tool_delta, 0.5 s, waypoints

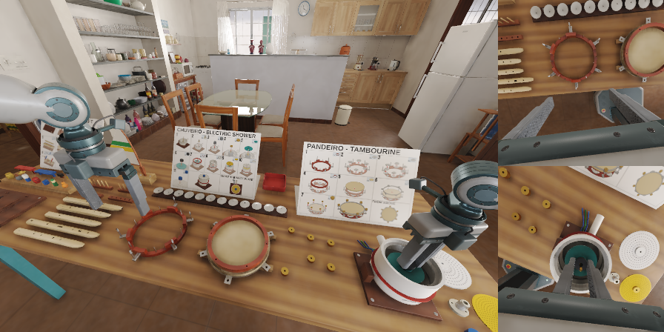R 420 464 252, 0 100 0, 100 0 9, 27. L -338 346 332, 0 100 0, 99 0 -15, 128. Base. Camera 582, 0 55 83, 100 0 0

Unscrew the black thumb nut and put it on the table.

R503499454500500500473 L500501499500500500500 B500500500
